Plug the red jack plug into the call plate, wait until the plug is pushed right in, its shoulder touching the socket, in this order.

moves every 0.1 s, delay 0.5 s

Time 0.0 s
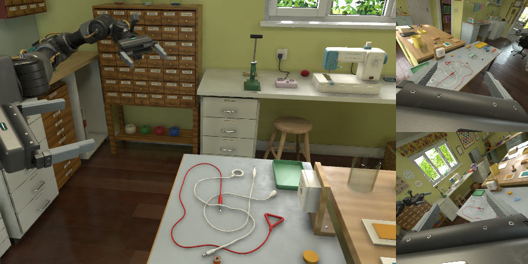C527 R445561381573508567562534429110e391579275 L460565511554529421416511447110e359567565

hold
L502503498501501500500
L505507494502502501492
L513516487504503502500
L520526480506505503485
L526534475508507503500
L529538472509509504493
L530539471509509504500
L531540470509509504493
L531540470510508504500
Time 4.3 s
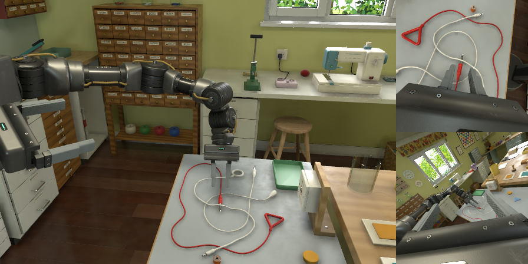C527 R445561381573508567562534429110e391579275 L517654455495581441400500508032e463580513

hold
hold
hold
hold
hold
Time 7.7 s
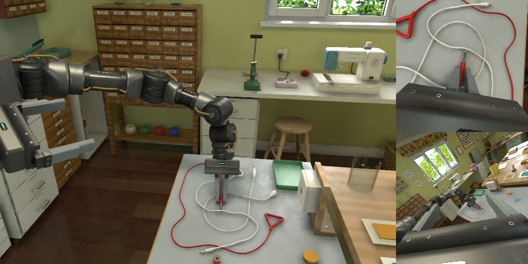C527 R445561381573508567562534429110e391579275 L518663454496581441400500508011e463585510

L500492507
L504486503500496500500
L507484497500491500500
L510488492500485500500
L512493491500482500500
L514497490500481499500
L515497490500481499500
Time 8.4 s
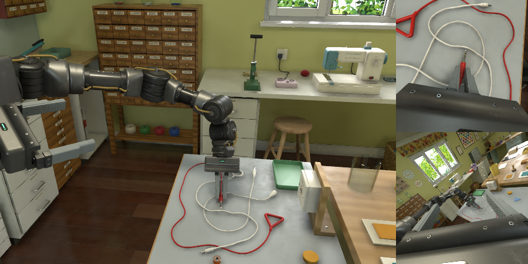C527 R445561381573508567562534429110e391579275 L518660456496581441400500506011e463583511

L514496490499480500500
L514496490499480500500
L514496491500480499500
L513495491500481500500
L513493492500481500500
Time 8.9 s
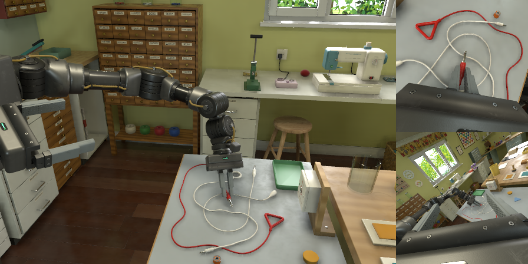C527 R445561381573508567562534429110e391579275 L525656451516581443404500473011e460585516

L513492492500481500500
L514490492500480499500
L514488492500480500500
L513486493500480500500
L513485493501481500500
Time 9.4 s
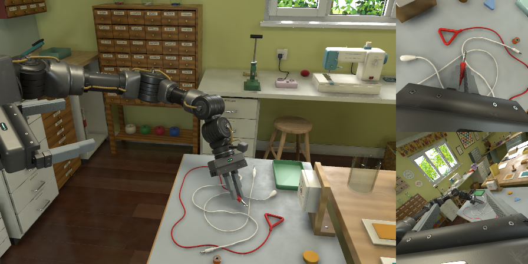C527 R445561381573508567562534429110e391579275 L532654447532581450417499445011e459588516

L513484493501481500500
L513484494500481500500
L513484494500480500500
L513485494500481500500
L512485493501481500500
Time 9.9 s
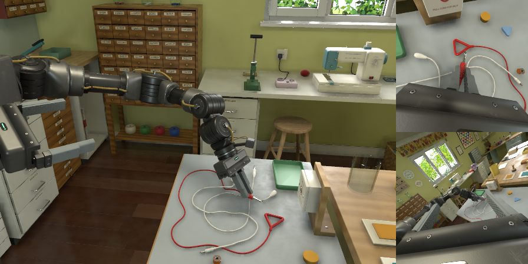C527 R445561381573508567562534429110e391579275 L539647443548581466443500418011e462587511

L512487494501483500500
L513491495500487500500
L514495496500492500500
L511499499
L506499499
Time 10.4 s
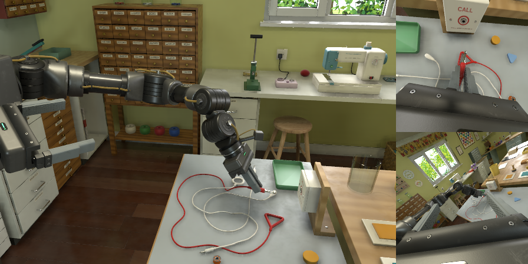C527 R445561381573508567562534429110e391579275 L545640440556581482470500404011e467584500

hold
L500499499500500499500
hold
hold
hold
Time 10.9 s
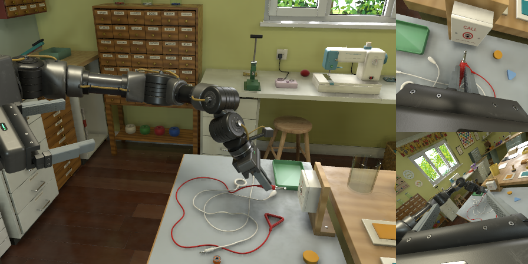C527 R445561381573508567562534429110e391579275 L551638438558581490483500401011e470582491

hold
hold
hold
hold
hold
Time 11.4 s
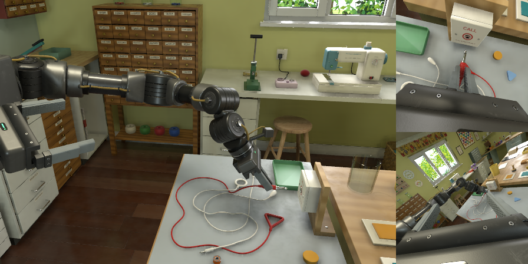C527 R445561381573508567562534429110e391579275 L551638438558581490483500401011e469582491

hold
hold
hold
hold
L506500499500499500500
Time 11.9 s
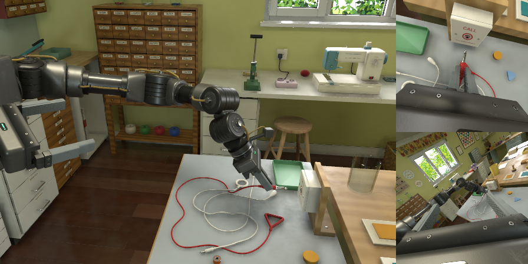C527 R445561381573508567562534429110e391579275 L551638438558581490483500401011e469582491

L512501498
L518501497500498500500
L520502497500498500500
L517500497500498500500
L511499498
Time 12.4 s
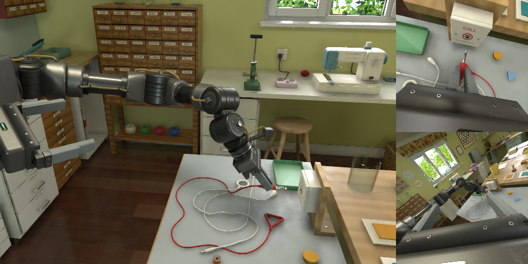C527 R445561381573508567562534429110e391579275 L552638438558581490483500401011e470582491

L508499499
L506500500
L504500500
hold
hold
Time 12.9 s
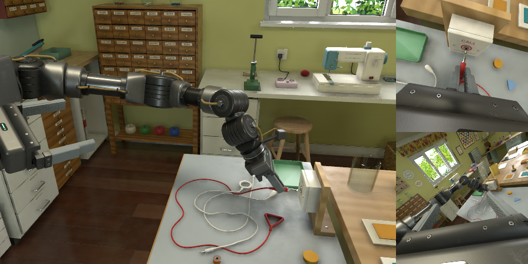C527 R445561381573508567562534429110e391579275 L560638437558581492486500401011e471580481

hold
hold
hold
hold
hold
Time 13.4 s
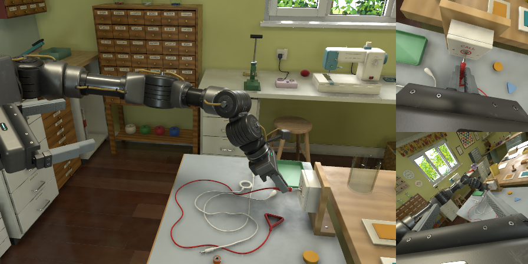C527 R445561381573508567562534429110e391579275 L562638437559581492486500401011e472580479

hold
hold
L504500499
L508500499
L512500498
